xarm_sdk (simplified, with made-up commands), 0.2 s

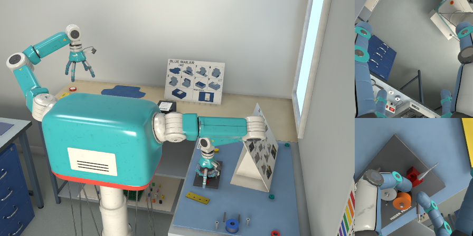R 275 -379 62, -1 1 -100, -3 100 1, 13, tips 0 -13 111, 95 0 110, 0 13 111, -92 0 112. L 416 309 486, 0 0 -100, 0 -100 0, 126, tips 0 73 123, 73 0 123, 0 -73 123, -73 0 123. Base. Camera -1098 -556 1175, 85 20 -49, 23 -97 0
right.set_servo_cartesian([275.3, -379.5, 62.0, 179.5, -0.4, -178.1])
right.set_gripper_position(85)
right.move_thumb(0.0, -13.0, 111.2)
right.move_index(95.0, 0.0, 109.5)
right.move_middle(0.0, 12.9, 111.4)
right.move_ring(-92.4, 0.0, 112.0)
left.set_servo_cartesian([416.2, 308.5, 485.6, 179.9, 0.2, -0.1])
left.set_gripper_position(850)
left.move_thumb(0.0, 72.7, 123.1)
left.move_index(72.8, 0.0, 123.1)
left.move_middle(0.0, -72.8, 123.1)
left.move_ring(-72.8, 0.0, 123.1)
base.move(0.0, 0.0, 0.0)

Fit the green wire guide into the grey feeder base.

right.set_servo_cartesian([302.0, -379.4, 79.0, 179.6, -0.3, -170.9])
right.set_gripper_position(87)
right.move_thumb(0.0, -13.1, 111.2)
right.move_index(95.8, 0.0, 108.6)
right.move_middle(0.0, 13.3, 111.6)
right.move_ring(-94.7, 0.0, 109.5)
left.set_servo_cartesian([416.0, 308.3, 486.1, 179.9, 0.1, -0.1])
base.move(0.1, 0.0, 0.0)
